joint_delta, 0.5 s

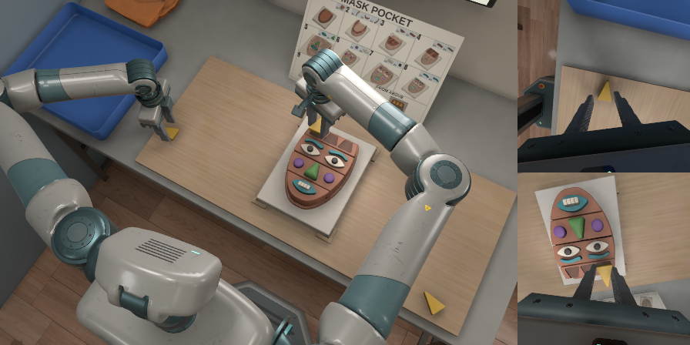R joints 86 9 -86 83 -95 92 -89, 630 41 130, 1 0 -100, 31 95 0, 35. L joints 88 76 -104 121 82 -77 -23, 458 436 55, 0 0 -100, 94 35 0, 49. Torso joints 693. Base. Camera 66 -211 1264, 30 26 -92, 51 -86 -8

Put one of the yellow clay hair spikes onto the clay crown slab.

R494502496500495495494494 L491494497497493509504500 B500500500
